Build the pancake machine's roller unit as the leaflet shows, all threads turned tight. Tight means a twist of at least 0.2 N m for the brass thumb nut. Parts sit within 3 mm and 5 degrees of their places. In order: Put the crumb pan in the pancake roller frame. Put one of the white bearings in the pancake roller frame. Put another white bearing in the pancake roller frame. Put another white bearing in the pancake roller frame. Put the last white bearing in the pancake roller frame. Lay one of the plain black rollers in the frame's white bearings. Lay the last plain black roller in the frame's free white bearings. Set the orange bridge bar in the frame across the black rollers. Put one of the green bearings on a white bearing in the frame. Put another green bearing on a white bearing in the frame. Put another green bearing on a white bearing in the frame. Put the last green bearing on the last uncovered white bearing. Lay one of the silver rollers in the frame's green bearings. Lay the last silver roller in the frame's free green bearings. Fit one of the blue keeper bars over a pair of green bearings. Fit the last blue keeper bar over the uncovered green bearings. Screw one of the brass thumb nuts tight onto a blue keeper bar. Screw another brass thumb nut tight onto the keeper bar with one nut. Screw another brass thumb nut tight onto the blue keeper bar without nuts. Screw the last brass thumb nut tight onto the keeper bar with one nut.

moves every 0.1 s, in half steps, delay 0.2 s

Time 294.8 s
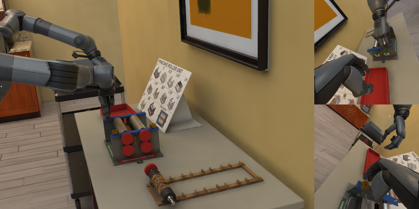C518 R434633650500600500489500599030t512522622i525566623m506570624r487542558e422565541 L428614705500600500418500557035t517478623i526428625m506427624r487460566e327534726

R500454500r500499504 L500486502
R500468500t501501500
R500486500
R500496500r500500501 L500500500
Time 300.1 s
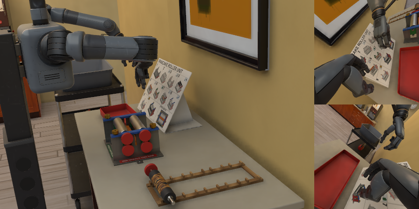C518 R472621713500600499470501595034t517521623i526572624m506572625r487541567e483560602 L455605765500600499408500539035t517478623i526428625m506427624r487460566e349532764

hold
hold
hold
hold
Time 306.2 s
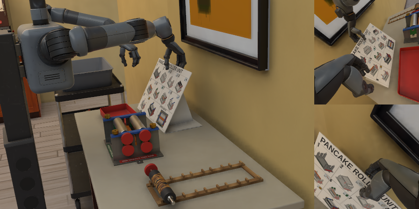C518 R510605726475596490586527544034t516522624i526572624m506572625r485573621e475547632 L455605765500600499408500539035t517478623i526428625m506427624r487460566e350532764

Rt500506500i500496500m500495500r500495500
Rt500505500i500496500m500495500r500495500
Rt500505500i500496500m500495500r500495500
Rt500505500i500496500m500495500r500495500
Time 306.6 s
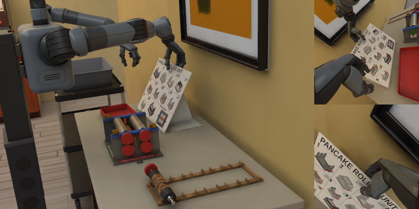C518 R510605726475596490586527544023t517528624i525568624m506567625r486567621e475547632 L455605765500600499408500539035t517478623i526428625m506427624r487460566e350532764

Rt500505500i500496500m500495500r500495500
Rt500505500i500496500m500495500r500495500
Rt500505500i500496500m500495500r500495500
Rt500505500i500496500m500495500r500495500
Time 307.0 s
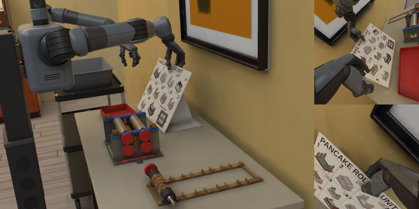C518 R510605726475596490586527544011t517534624i525563624m506560625r486561621e475547632 L455605765500600499408500539035t517478623i526428625m506427624r487460566e350532764

Rt500505500i500496500m500495500r500495500
Rt500505500i500496500m500495500r500495500
Rt500501499i500495500m500500499r500496500 L499504496500502500500
Rt501507497i500498499m500498498r500496500 L496512489500506500500
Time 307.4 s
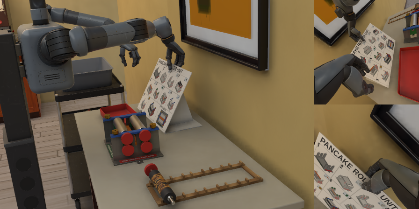C518 R510605726475596490586527544001t517539624i524558625m506555625r487555621e475547632 L455605765500600499408500539035t517478623i526428625m506427624r487460566e350532764

R493498497t502517494i499493497m500495497r500497499e501490496 L490526477500514500500
R485492495503500495500t503526490i499489495m500492497r500496498 L484540464500524500500
R474484490504500489500t504527488i499487494m500491496r500494497 L477556449500534500500
R463476486505500485500 L473568438502540500500
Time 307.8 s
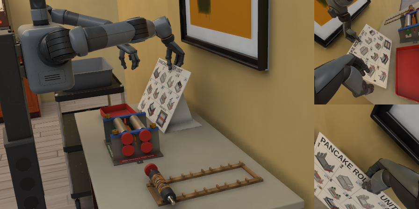C518 R509605726475596490586527544000t517541624i524557624m506555624r487553622e475546631 L453610761500600499412500547035t517478623i526428625m506427624r487460566e350533764

R456474483507500483500r500495498 L470576432500544498500
R452470482507500481500 L469578430500546498500
R452466482507500481500 L473574438500542500500
R454462484507500483500 L477566449500534500500
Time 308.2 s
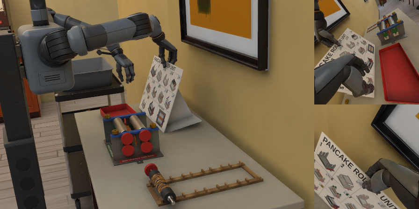C518 R501601723487599495588514545000t517542623i524557624m506554625r487552621e478542623 L447625748500600500430501572035t517478623i526428625m506427624r487460566e352537766

R468454481504500489500 L484552464500522500500
R490440475501500496500e502464475 L491536481500512500500
R507444460e505466460 L497522494
R519468434500502500500e511482435
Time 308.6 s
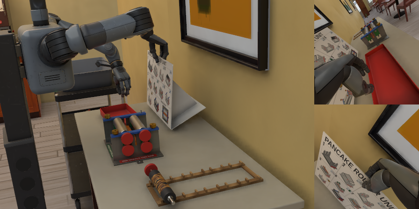C518 R493592719498600499589502546000t517542623i524557624m506554624r487551621e480536617 L443638738500600499448501585035t517478623i526428625m506427624r487460566e357545768

R523492415e512496419
R527496410e507494413
R525496412e501496416
R522498419e496496421
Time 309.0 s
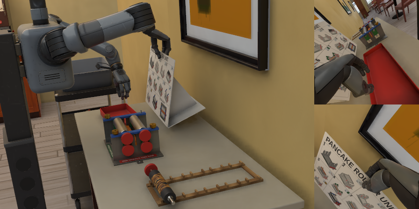C518 R497586704499600500589501545000t517542623i524557624m506554624r487551621e482532603 L443640738500600499449501586035t517478623i526428625m506427624r487460566e358546769

R515498436
R511498457
R506500479 L498500500
R503498493
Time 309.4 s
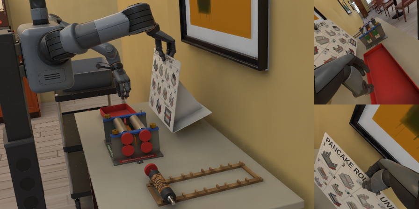C518 R502586688499600500589501545000t517542623i524557624m506554624r487551621e481531586 L443640738501600500449501586035t517478623i526428625m506427624r487460566e358546769

hold
Rt503524489i499485494r500496498
hold
R500498498500500498500
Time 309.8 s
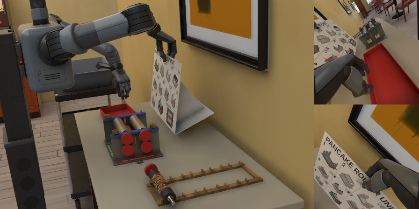C518 R503586687498600499589502545000t517542623i524557624m506554624r487551621e481531583 L443640738500600499449501586035t517478623i526428625m506427624r487460566e358546769

R500498498
hold
hold
hold
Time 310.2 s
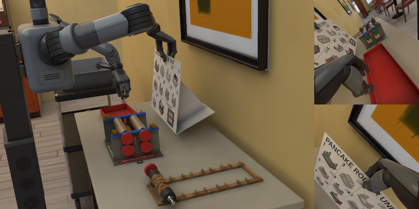C518 R503586686499600499589501545000t517542623i524557624m506554624r487551621e481531583 L443640738500600500449501586035t517478623i526428625m506427624r487460566e358546769

hold
hold
hold
L510502508500494500500t500502500i500498500m500499500
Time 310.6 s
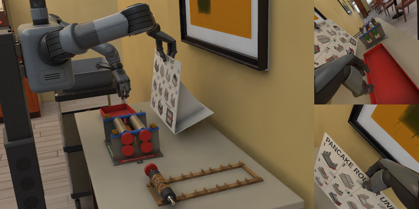C518 R502586686499600499589501545000t517542623i524557624m506554624r487551621e481531583 L443640738500600499449501586035t517478623i526428625m506427624r487460566e358546769

L524506520500486500500
L545510537500474500500
L564514552500462500500
L580518563500454500500e541526505
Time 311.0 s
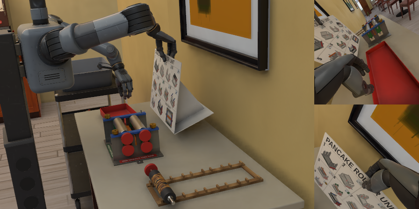C518 R502586686499600499589501545000t517542623i524557624m506554624r487551621e481531583 L447641741500600499442501582037t517480623i526426625m506427624r487460566e359547769

L592520571502448500500
L596520574502446500500
L596522574502444498500
L594522575502444498500
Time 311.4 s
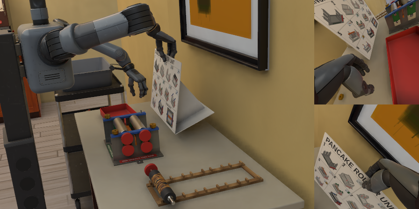C518 R503586686499600499589501545000t517542623i524557624m506554624r487551621e481531583 L465645756500600499417500556038t517480623i526426625m506426624r487460566e367553770

Rt502524489m500493497 L595520577502444498500
L597520576502444500500e578536482
L596520574502446500500e587538474
L589518568504452497500e582540467
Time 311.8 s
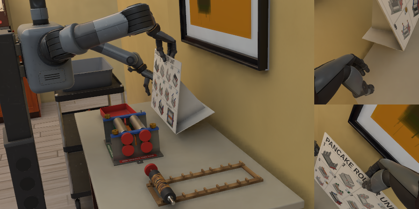C518 R502586686499600499589501545000t517542623i524557624m506554625r487551621e481531583 L486650772500600499401500516038t517480623i526426625m506426624r487460566e381562768

L573520558504458497500e575540462
L547522536504472497500
L519526517
R496496501 L503516508502496500500
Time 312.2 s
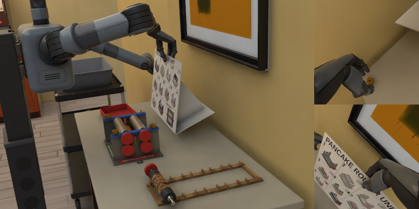C518 R503586686499600499589501545000t517542623i524557624m506554625r487551621e481531583 L504655785500600499402500482038t517480623i526426625m506426624r487460566e399570761

hold
L498500502
L500500500
R502498498 L502500498
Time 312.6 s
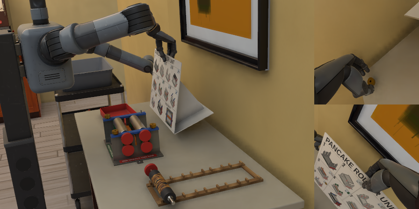C518 R502586687499600499589501545000t517542623i524557624m506554625r487551621e481531583 L505658787500600500402500479038t517480623i526426625m506426624r487460566e403573758

hold
hold
hold
L498514500
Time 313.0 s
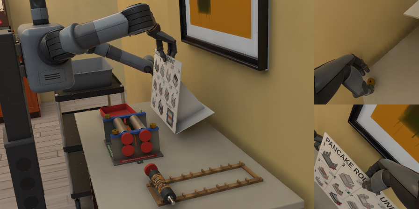C518 R503586686499600499589501545000t517542623i524557624m506554625r487551621e481531583 L505658787500600500402500479038t517480623i526426625m506426624r487460566e403574758

R498498500 L498528502
L498532502
L500528500
L500516500
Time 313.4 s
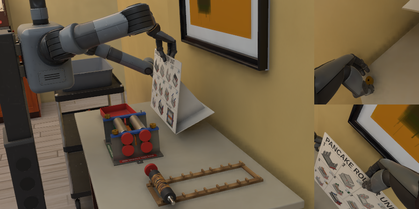C518 R503586686499600499589501545000t517542623i524557624m506554625r487551621e481531583 L505662787500600500402500479038t517480623i526426625m506426624r487460566e404576757

hold
hold
hold
L498506500500500500500t500497500i500503500m500502500
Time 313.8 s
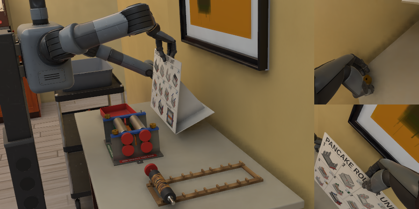C518 R502586686499600499589501545000t517542623i524557624m506554625r487551621e481531583 L505665787500600500402500479038t517481623i526426625m506426624r487460566e406578755

Lt500492500i499509500m500508500
Lt500488500i499512500m500511500
Lt500488500i499512500m500511500
L500506500t501489500i499506500m500505500
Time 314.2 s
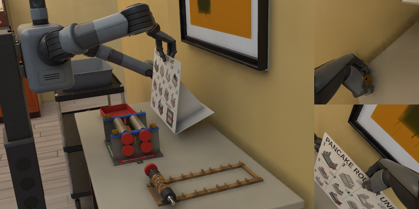C518 R502586686499600499589501545000t517542623i524557624m506554625r487551621e481531583 L505665787500600500402500479031t516478624i525431625m506431624r487460566e406578755

Lt501499499m500499500
Lt501492497i500503498m500502498
Lt502485495i499507497m500507497r500500497
L500504500t502479494i499509497m500509497
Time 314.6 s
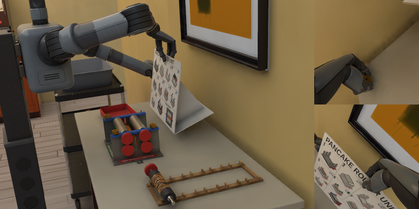C518 R502586686499600499589501545000t517542623i524557624m506554625r487551621e481531583 L505665787500600500402500479020t516474624i525439625m506437625r487460566e406578755

L500492500r500500497
L500474502i499509497r500500497
L500444502t502488497i499507498m500506498r500500497
L498416500m500507497r500500497
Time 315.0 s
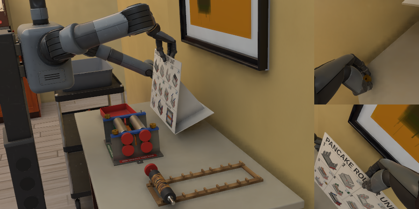C518 R503586686499600499589501545000t517542623i524557624m506554625r487551621e481531583 L505664787500600500402500479016t516471623i525439625m506437624r487460563e405577755

L496392501t502487497r500500497e469438534
L494380501t502485496i499508497m500508497e467432530
L489376504t502483495i499509497m500509497r500499498e466434526
L482376511t502481494m500509496e465436522
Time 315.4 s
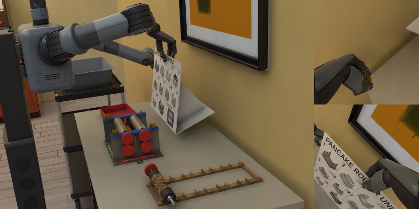C518 R502586686499600499589501545000t517542623i524557624m506554625r487551621e481531583 L505644787501600500402501479017t517472623i525439625m506438624r487460559e400568762

L467384522r500499499
R498498500 L451392531i499509497r500499499
L436398540498502500500
L430406543
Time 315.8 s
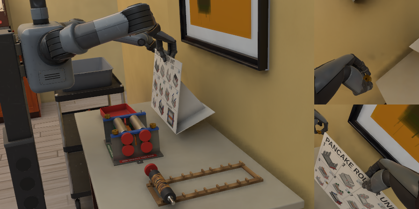C518 R503586686499600499589501545000t517542623i524557624m506554625r487551621e481531583 L500618791501600500402501479016t517471623i525440625m506438624r487458557e391554767

L434418540
L447432534
L465452522
R502498498 L478472514
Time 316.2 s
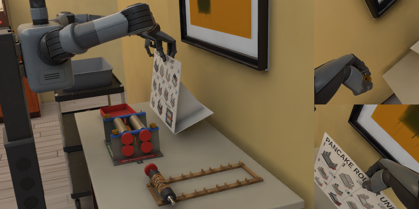C518 R502586687499600499589501545000t517542623i524557624m506554625r487551621e481531583 L485599800501600500402501480016t517471623i525440625m506438624r487458557e377544769

L489488506500502500500
hold
hold
R494498513 L500498500
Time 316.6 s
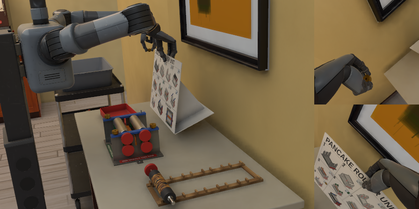C518 R503586686499600499589501545000t517542623i524557624m506554625r487551621e481531583 L481593802501600500402501481016t517471623i525440625m506438624r487458557e372541769

R489498530500500502500
R483496554499500504500
R475496578497498505500e504496579 L496500503
R469498591497498507500e500498589 Lt501482495r500499499
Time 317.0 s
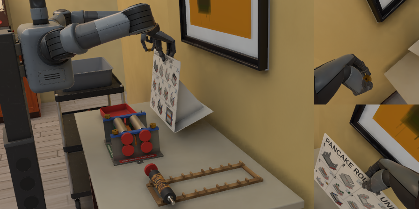C518 R501586691498600499589502545000t517542623i524557624m506554625r487551621e481531586 L482593802501600500402501481016t517471623i525440625m506438624r487458557e373541769

R468498593499498506500e494502592
R469498591499498506500e488504592
R474504584499498504500e483506586 Le502492500
R483526556499498504500e488516559 L501498496
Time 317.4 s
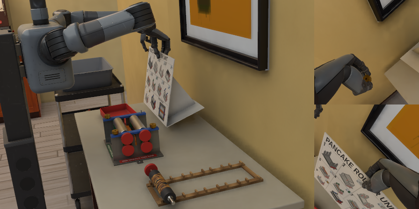C518 R495586711493600497588508546000t517542623i524557624m506554625r487551621e481532605 L481593803501600500402501481016t516472623i525440624m506438624r486457556e372541769

R493546530e495524531
R513544516499500506500e498524521
R530530511498500511500
R536524510496500513500
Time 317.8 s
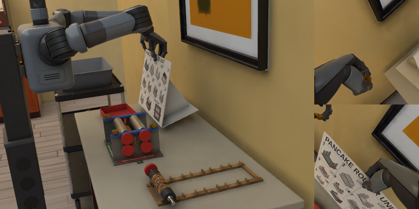C518 R492593722489599495587512547000t517542623i524557624m506554625r487551621e479535620 L481593803501600500402501481016t516472623i525440624m506438624r486457556e373540769

R537520512495500515500
R535516512494500513500
R533514513496500513500
R531514513496500513500
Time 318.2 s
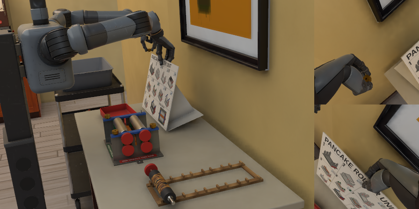C518 R499598725478597491586523546000t517542623i524557624m506554625r487551621e478540625 L481593802501600500402501481016t516472623i525440624m506438624r486457556e373540769

R530514511496500511500
R526514510495500509500
R519512507497500509500
R509508505499500504500
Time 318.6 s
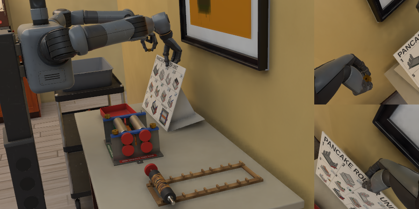C518 R506601727469594488583532545000t516542623i524557624m506554625r487551621e474544632 L481593802501600500402501481016t516472623i525440624m506438624r486457556e373540769

L498498500
hold
hold
R502500498t502518493i499488495m500495498r500497498 L502500498
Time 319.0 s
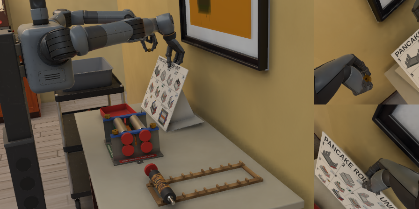C518 R508603728466593487582536545000t516542623i524557624m506554625r487551621e472546637 L481593803501600500402501481016t516472623i525440624m506438624r486457556e373540769

Rt501506498i500496499m500498499r500499499
R500500498t500499500i500501500m500501500r500501500
Rt500499500
Rt500499500i500502500m500502500r500502500
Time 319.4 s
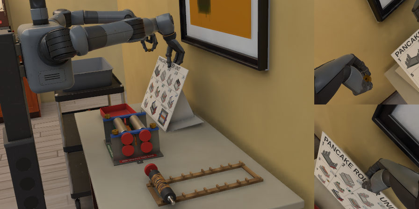C518 R508603728467593487582535545000t517540624i524557624m506554625r487551621e472546637 L482593802501600500402501481016t516472623i525440624m506438624r486457556e373541769

Rt500498500i500502500m500503500r500503500
Rt500493500i501506500m500506500r499507500 L498498500
Rt500488500i501512500m500511500r499510500
Rt500488500i501515500m500511500r499514500
Ri501513499
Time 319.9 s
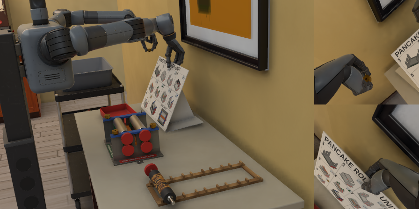C518 R508603728467593487582535545007t517537624i525561625m506559625r487556621e472546637 L481593802501600500402501481016t516472623i525440624m506438624r486457556e373541769

Ri500504500
Ri500497500m500500499
R500496500i499493500
R506484501i499494500
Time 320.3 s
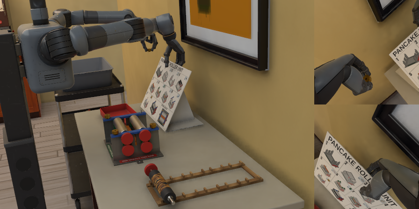C518 R508603728467593487582535545032t517526624i526577624m506570625r485569621e472546637 L481593803501600500402501481016t516472623i525440624m506438624r486457556e373541769

R511470504i500495500m500499500 Lt503482495m500510496
R511454504
R511444502i500497500
R506446501
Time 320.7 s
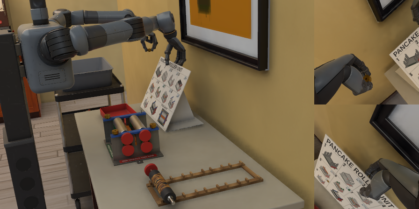C518 R510600729467593487582535545029t517525624i526570625m506570624r485569621e471545638 L481593803501600500402501481016t516472623i525440624m506438624r486457556e373541769

R502460500i500499500
R500478500i500501500
R500494498
hold
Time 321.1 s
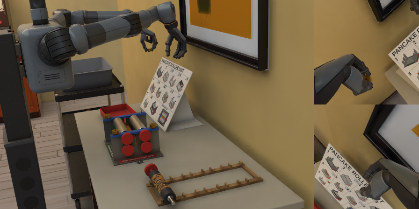C518 R511589729467594487582535545027t517525624i525568625m506569624r485569621e469541641 L481593803501600500402501481016t516472623i525440624m506438624r486457556e373541769

hold
L499486496
L500474488
L499474460500504500500
